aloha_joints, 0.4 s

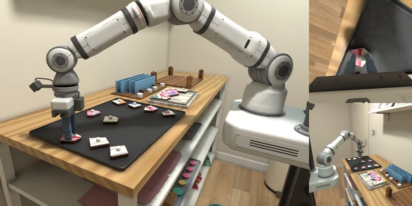R joints -42 58 63 0 60 12, 582 464 911, 0 0 -100, 50 -87 0, 26. Torso joints 538. Base. Camera 107 847 1200, 42 -85 -31, -89 -45 4
[-0.726, 1.010, 1.091, 0.002, 1.039, 0.205, 0.24, 0.538, 0.000, 0.000, 0.000]

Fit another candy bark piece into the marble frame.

[-0.726, 1.010, 1.090, 0.002, 1.039, 0.205, 0.02, 0.538, 0.000, 0.000, 0.000]
